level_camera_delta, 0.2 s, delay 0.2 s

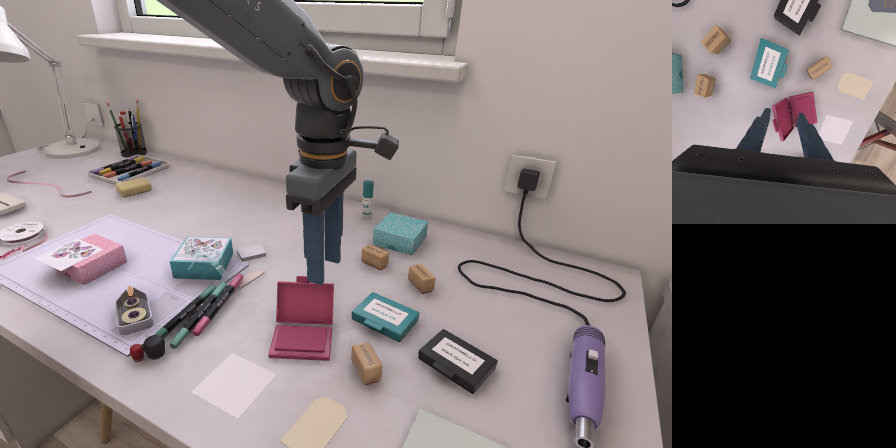R -14 361 534, 0 100 0, -40 1 -92, 50. Camera 1230, 0 48 88, 100 -1 0

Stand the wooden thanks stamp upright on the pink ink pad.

R521508465500535500504
